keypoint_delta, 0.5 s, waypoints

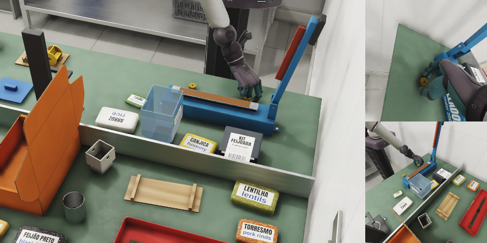R 272 1213 1340, 2 100 -1, 72 -2 -69, 34, tips 15 23 124, 24 72 125, 6 72 125, -10 41 65, -21 39 59. Base. Camera 2055, 3 71 70, 100 -4 0

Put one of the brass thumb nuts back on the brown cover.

R500506501503499495496500501t500503501i500497501m500497501r500500501l500500501 B500500500
